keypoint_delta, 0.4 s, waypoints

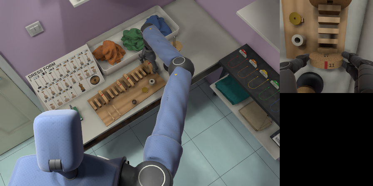R -23 1606 1026, -4 100 -3, -59 0 81, 95, tips 0 -62 177, 15 57 178, -15 54 178. Base. Camera 1668, -5 89 45, 100 5 0

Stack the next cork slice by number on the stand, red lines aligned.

R559359494394504524460465522t500504500i500494500m500497500 B500500500
